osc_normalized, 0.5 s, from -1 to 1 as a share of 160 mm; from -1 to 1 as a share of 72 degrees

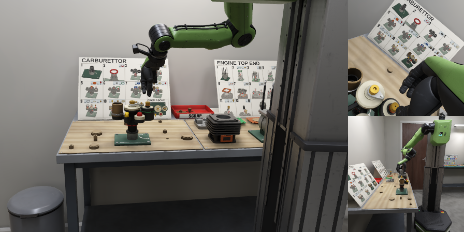R 290 -405 186, 0 -1 -100, 29 -96 1, 24, tips 15 27 125, 24 66 126, 6 66 125, -10 40 66. Base. Camera 220 719 414, -2 -96 -27, -100 1 4

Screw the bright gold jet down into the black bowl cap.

[-0.142, -0.014, 0.080, -0.020, -0.006, 0.003, -0.38, -0.001, -0.152, -0.003, 0.001, 0.163, -0.003, -0.001, 0.150, 0.001, 0.000, 0.000, 0.000, 0.000, 0.000, 0.000]
